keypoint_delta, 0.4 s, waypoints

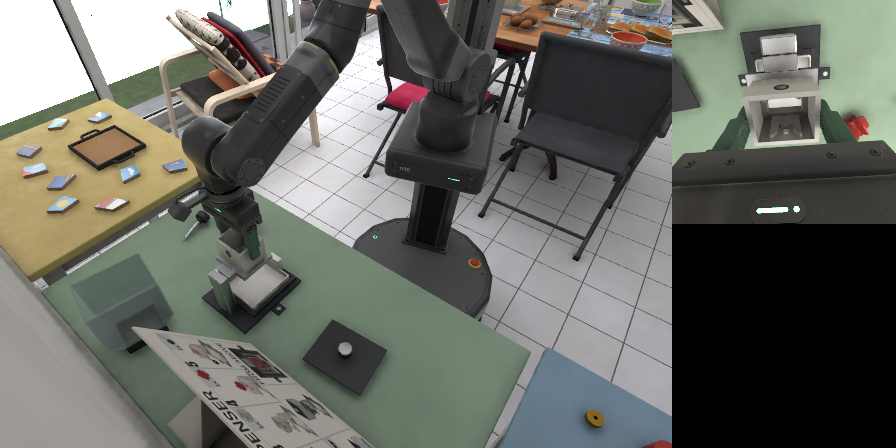R -195 569 525, 0 100 0, -78 0 63, 71. Camera 724, -1 70 71, 100 1 0

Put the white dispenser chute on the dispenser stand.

R500501500511500491488500510
